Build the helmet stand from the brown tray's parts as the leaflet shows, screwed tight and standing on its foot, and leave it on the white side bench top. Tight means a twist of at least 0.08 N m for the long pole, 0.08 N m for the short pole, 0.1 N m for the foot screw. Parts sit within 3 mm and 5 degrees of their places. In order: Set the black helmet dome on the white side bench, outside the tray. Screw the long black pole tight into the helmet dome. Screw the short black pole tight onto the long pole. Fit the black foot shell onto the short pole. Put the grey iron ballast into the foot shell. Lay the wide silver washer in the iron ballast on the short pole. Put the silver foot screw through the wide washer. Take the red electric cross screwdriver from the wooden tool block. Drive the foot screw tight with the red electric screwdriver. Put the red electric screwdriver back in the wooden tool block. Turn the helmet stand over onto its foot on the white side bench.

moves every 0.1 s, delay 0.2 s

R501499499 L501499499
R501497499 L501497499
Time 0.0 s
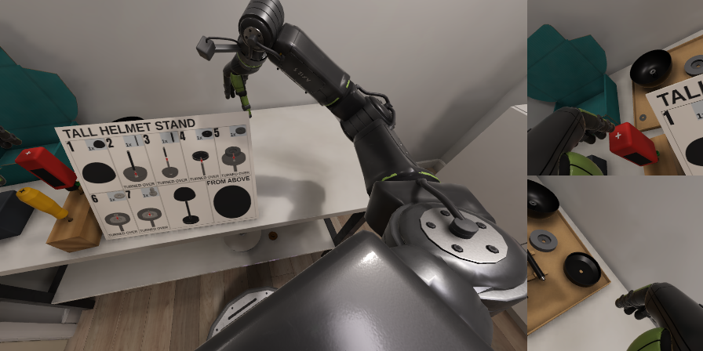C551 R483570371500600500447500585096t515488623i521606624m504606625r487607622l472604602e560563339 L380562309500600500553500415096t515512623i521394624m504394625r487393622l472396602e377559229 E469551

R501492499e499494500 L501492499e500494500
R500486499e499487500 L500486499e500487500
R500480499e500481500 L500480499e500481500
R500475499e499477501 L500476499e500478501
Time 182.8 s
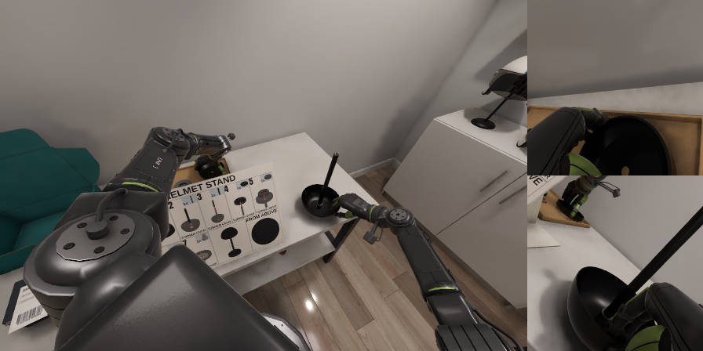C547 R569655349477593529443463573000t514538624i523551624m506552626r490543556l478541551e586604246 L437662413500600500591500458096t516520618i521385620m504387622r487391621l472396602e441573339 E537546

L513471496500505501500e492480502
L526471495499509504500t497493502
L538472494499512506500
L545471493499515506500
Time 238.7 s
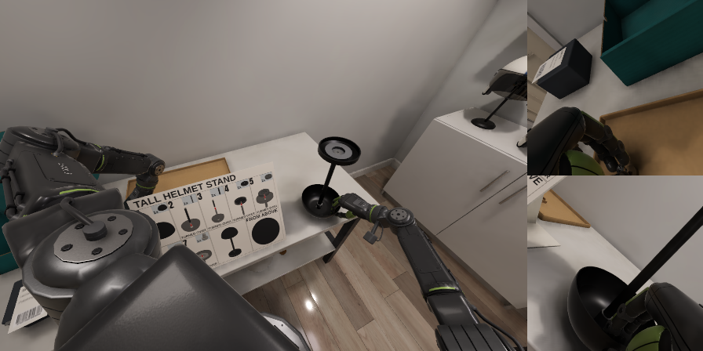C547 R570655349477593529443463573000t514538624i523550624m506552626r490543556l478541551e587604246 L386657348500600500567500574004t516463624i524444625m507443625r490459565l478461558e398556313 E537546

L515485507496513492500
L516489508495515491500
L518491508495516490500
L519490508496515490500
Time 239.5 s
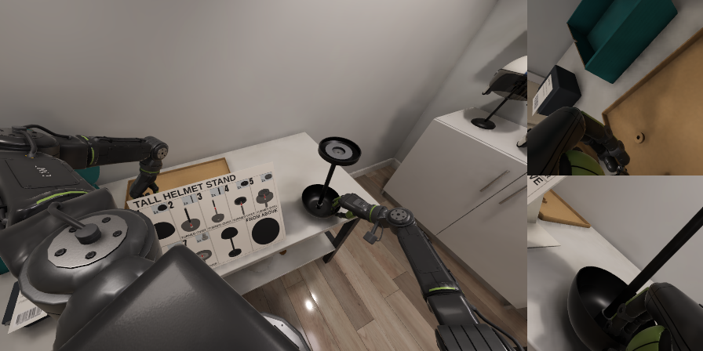C547 R570655349477593529443463573000t514538624i523550624m506552626r490543556l478541551e587604246 L399645354519597486588489546004t516463624i524444625m507443625r490459565l478461558e396554310 E537546

L538477510503516493500
L542473510505516494500
L544472510507515495500
L545472510507515495500
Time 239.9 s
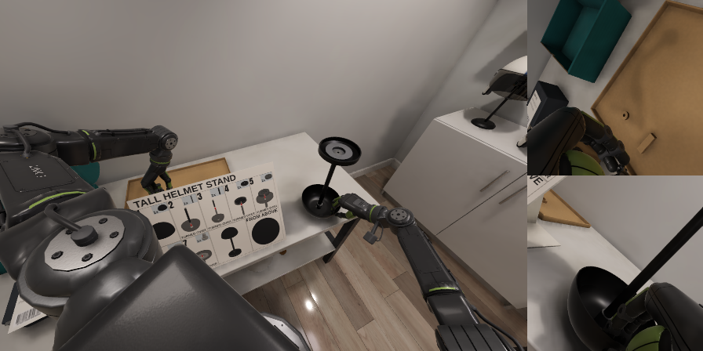C547 R570655349477593529443463573000t514538624i523550624m506552626r490543556l478541551e587604246 L413637358527595481595478524004t516463624i524444625m507443625r490459565l478461558e396554310 E537546

L544472510506515495500
L544471510507514494500
L545471509507514495500
L546473507507514496500
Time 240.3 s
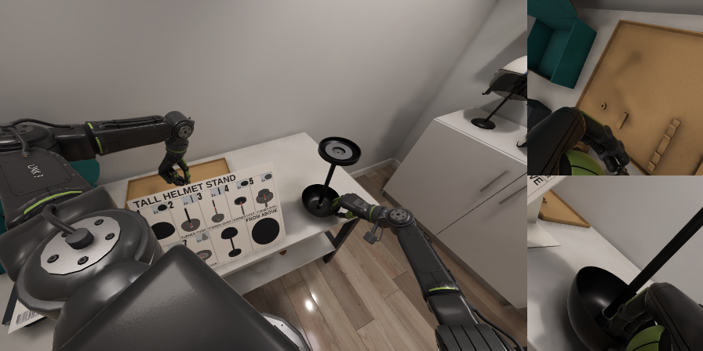C547 R569655349477593529443463573000t514538624i523550624m506552626r490543556l478541551e587604246 L432626363529594484595470500004t516463624i524444625m507443625r490459565l478461558e397553312 E537546

L547473506507514496500
L546473504507514496500
L547473503507514497500
Re499499501 L547474501507513498500e520494519
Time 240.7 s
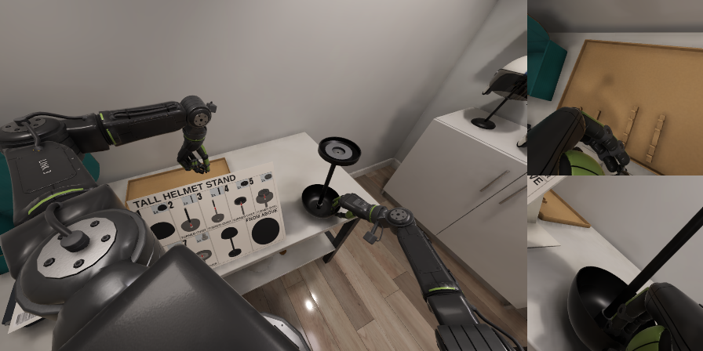C547 R569655349477593529443463573000t514538624i523550624m506552626r490543556l478541551e587604246 L451614368532594487591465477004t516463624i524444625m507443625r490459565l478461558e401553317 E537546

L547474500507512498500
L548474499507512498500
L548476497507512499500
L548476496508512499500
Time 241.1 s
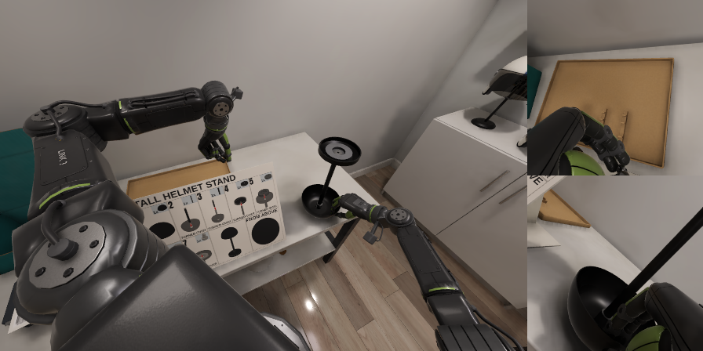C547 R569655349477593529443463573000t514538624i523550624m506552626r490543556l478541551e587604246 L471603369533594491583466456004t516463624i524444625m507443625r490459565l478461558e410551325 E537546

L548477495508512499500
L548476495508511499500e533489517
L549476495508511500500e536486516
L549476496508511500500
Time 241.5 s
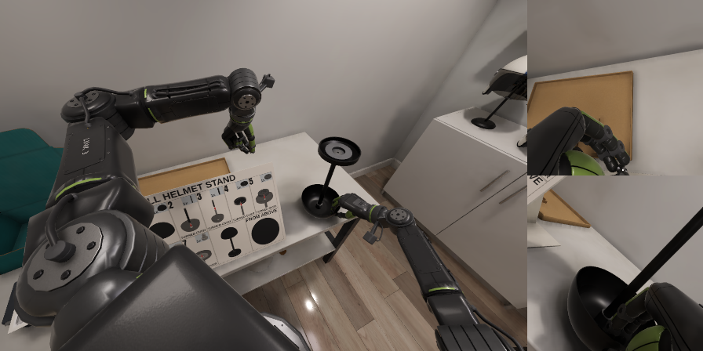C547 R569655349477593529443463573000t514538624i523550624m506552626r490543556l478541551e587604246 L492594369533594495573471438004t516463624i524444625m507443625r490459565l478461558e422549334 E537546

L548477495507512500500
L549478495507513501500
L550482494506514503500
L550486493505515505500
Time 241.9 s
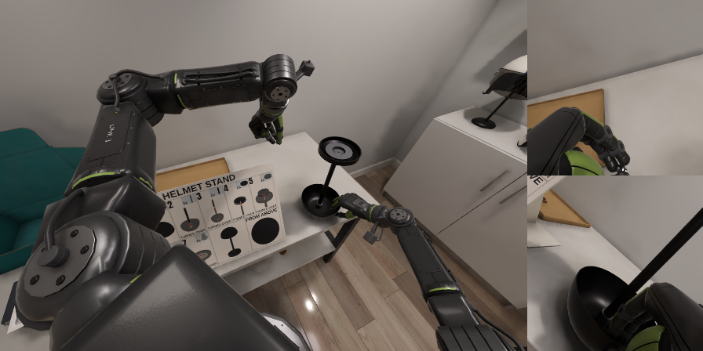C547 R569655349477593529443463573000t514538624i523550624m506552626r490543556l478541551e587604245 L513584367532595500561479424004t516463624i524444625m507443625r490459565l478461558e438543340 E537546

L547490493504515507500e546487502
L544493493504515509500
L540496493503515510500
L538499493502515511500
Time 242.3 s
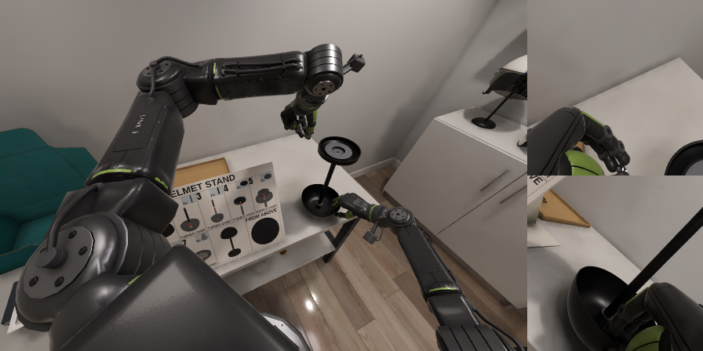C547 R569655349477593529443463573000t514538624i523550624m506552626r490543556l478541551e586604245 L534578365525597500545489411004t516463624i524444625m507443625r490459565l478461558e457538342 E537546

L538500493502515511500
L536501493502514510500
L527506494502510508500
L517511496501507505500
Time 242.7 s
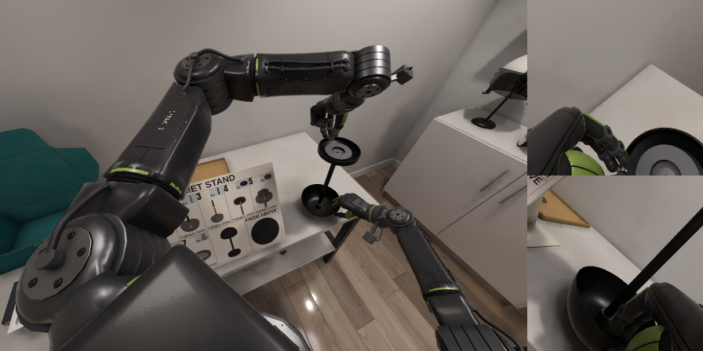C547 R569655349477593529443463573000t514538624i523550624m506552626r490543556l478541551e586604245 L550578363509600499525497403004t516463624i524444625m507443625r490459565l478461558e475535340 E537546

Rt503512497 L508515498
L502516499501501500500
L499511498e502503500
hold
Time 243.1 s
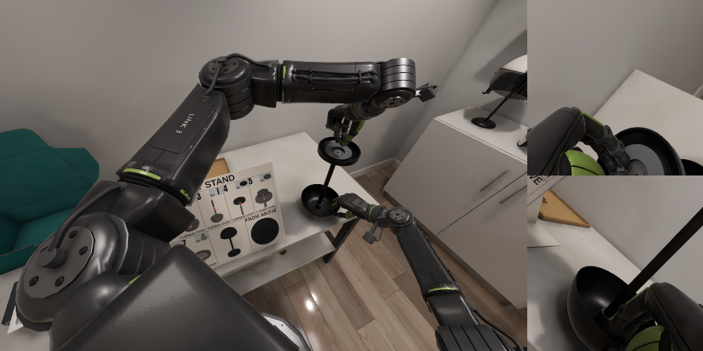C547 R569655349477593529443463573000t514537624i523550624m506552626r490543556l478541551e586604245 L558582362500600500514500401004t516463624i524444625m507443625r490459565l478461558e484537338 E537546

hold
hold
hold
hold
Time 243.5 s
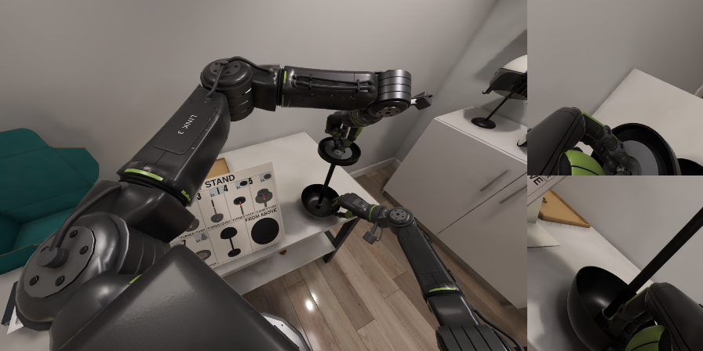C547 R569655349477593529443463573000t514538624i523550624m506552626r490543556l478541551e586604245 L558585362500600500514500401004t516463624i524444625m507443625r490459565l478461558e484537338 E537546

hold
L499499499
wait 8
L500501495506500501500
L500504493511500501500
L500504494508500501500
L500503497503500500500
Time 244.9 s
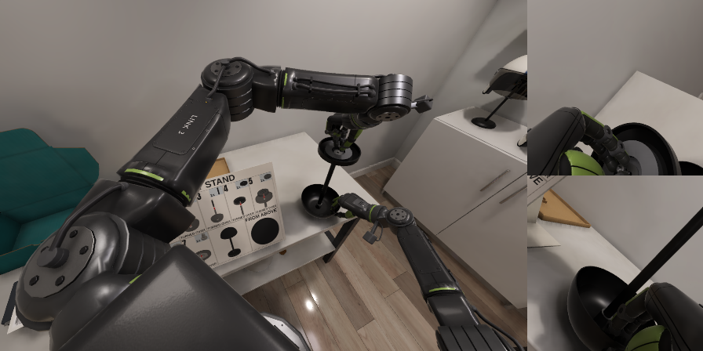C547 R569655349477593529443463573000t514538625i523550624m506552626r490543556l478541551e586604245 L558586361499600506514506401004t516463624i524444625m507443625r490459565l478461558e485537338 E537546

L499502499
L499501499
L499500500
hold
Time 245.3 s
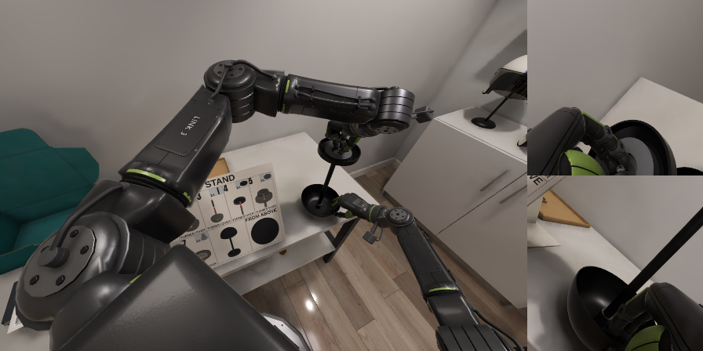C547 R569655349477593529443463573000t514538625i523550624m506552626r490543556l478541551e586604245 L558588361499599511514511402004t516463624i524444625m507443625r490459565l478461558e486538338 E537546

L499500499
hold
L500501499
L500501499
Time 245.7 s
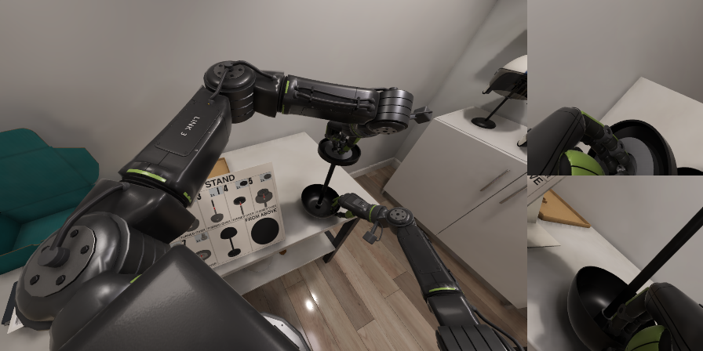C547 R569655349477593529443463573000t514538625i523550624m506552626r490543556l478541551e586604245 L558588361499599511514511402004t516463624i524444625m507443625r490459565l478461558e485538338 E537546

hold
hold
Lt499499500
L499498498m500501500
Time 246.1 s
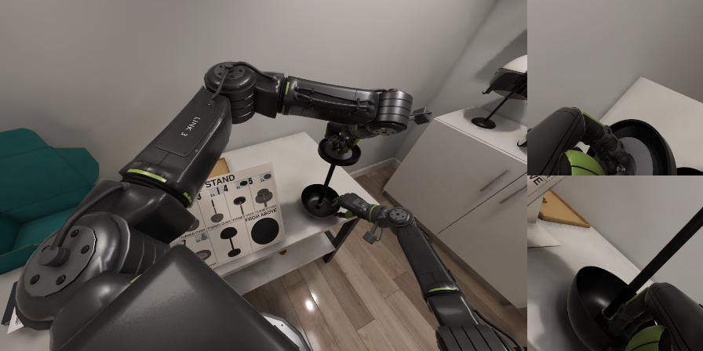C547 R569655349477593529443463573000t514538625i523550624m506552626r490543556l478541551e586604245 L558589361499599511514511402004t516462624i524444625m507443625r490459565l478461558e486538338 E537546

Lt500501500i500499500m500499500
L500497498t500504500i500496500m500497500
L500497499t500506500i500494500m500495500
L500496499t500508500i500494500m500494500r500500501l500500501
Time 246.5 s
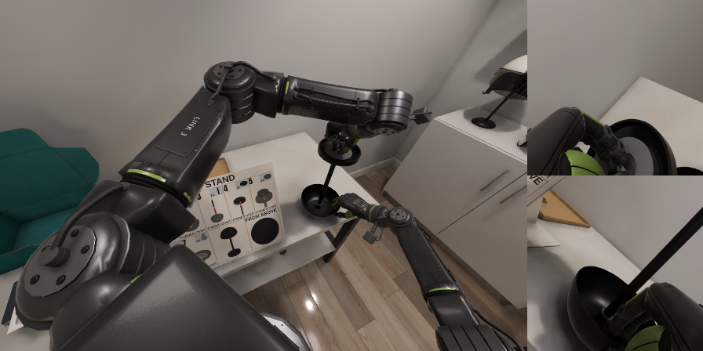C547 R569655349477593529443463573000t514538625i523550624m506552626r490543556l478541551e586604245 L558589361499599511514511402005t515463624i524443625m507442626r490459565l478461558e485538338 E537546

L499496498t500508501m500497500
L499495498t500507501
L500493498t500506501
L500490499t500505501l501500500
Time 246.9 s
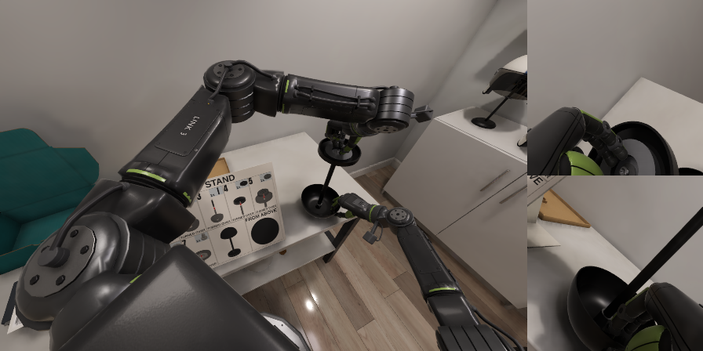C547 R569655349477593529443463573000t514538625i523550624m506552626r490543556l478541551e586604245 L558587361499599511514511402017t515468624i524437625m507437625r490459566l478461559e485538338 E537546

L500486499t500499500
L499483499t500497500
L499479499
L499478499
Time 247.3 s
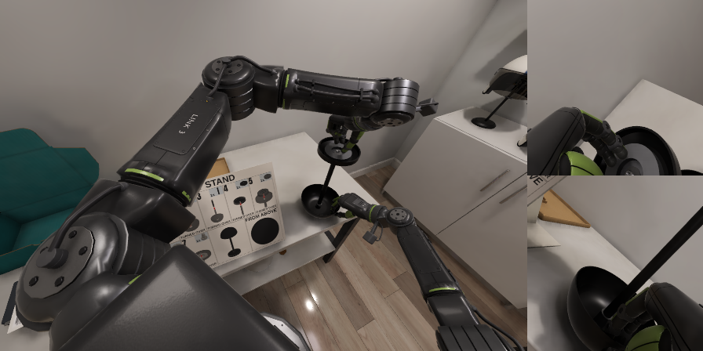C547 R569655349477593529443463573000t514538625i523550624m506552626r490543556l478541551e586604245 L558583361499599511514511402021t515472625i524437625m507437625r490459566l479461559e485536338 E537546

L500485499
L500494498
hold
hold
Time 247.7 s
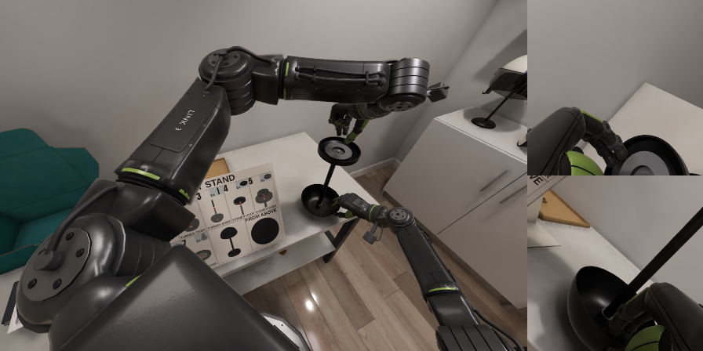C547 R569655349477593529443463573000t514538625i523550624m506552626r490543556l478541551e586604246 L558576361499599511514511402019t515470625i524437625m507437625r490459566l479461559e485533337 E537546

Rt502509497i498494498m500497499
Rt501503499i499498499m500499499
Rt500499500i500501500m500501500
Rt500497500i501503500m500503500
Rt500495500i501505500m500505500
Rt501490499i501512500m500512499r500499502l500500503
Rt501494500i500511501r500498506l500499503
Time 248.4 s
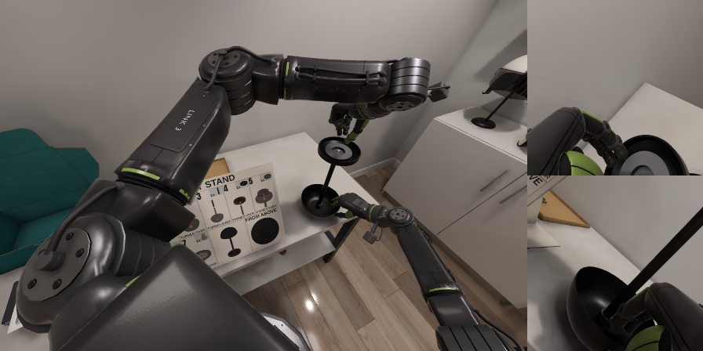C547 R569654349477593530443463573004t514535625i524552624m506554626r490543556l478541551e586604246 L558576361499599511514511402019t515470625i524437625m507437625r490459566l479461559e485533337 E537546

Rr500499504l501498506
Ri500503501
Rr500500502l500500503
Ri500501500l500500502
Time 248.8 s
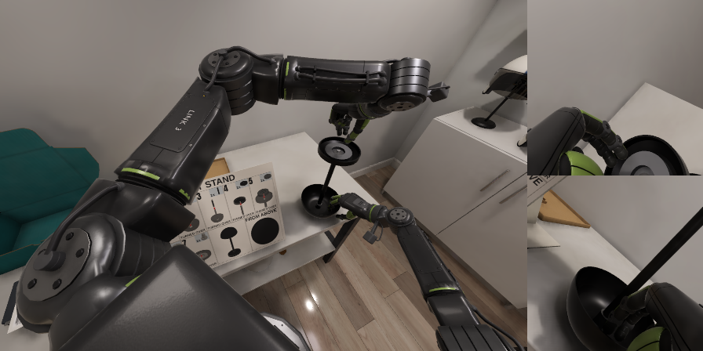C547 R569654349477593530443463573022t515528625i524564625m506565625r490541561l478540556e586604246 L558576361499599511514511402019t515470625i524437625m507437625r490459566l479461559e485533337 E537546

Rr500500502
Rr500500502
Rr500500502l501500501
hold
R500497498t500497500i500504500m500504500r500499501 L498498500t500506500i500494500m500494500
R502489496r500499501 L489495504t500517500i500482500m500482500e491496502
R504479493t500497500 L479491510t500520500i500479500m499480500e480494505
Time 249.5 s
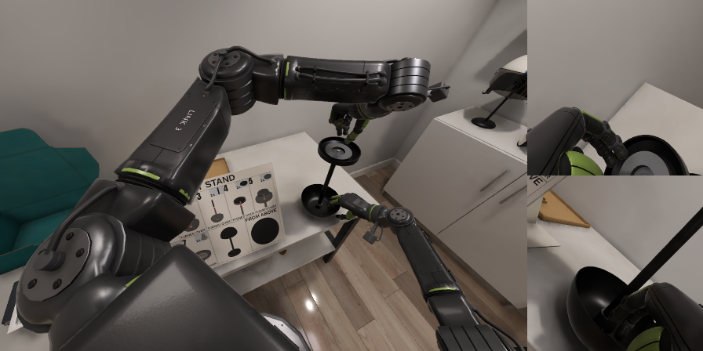C547 R569654349477593529443463573023t515528625i524565625m506566625r490541565l479539559e586604246 L558576361499599511514511402019t515470625i524437625m507437625r490459566l479461559e485533337 E537546

R505471492r500500501 L468491516500503502500m499486500e469495507
R506469491t500497500i500503500m500503500 L460495520500506503500
R508470487500499500500 L456499523499509504500m500498500
R512473482500497500500 L456501523499511505500
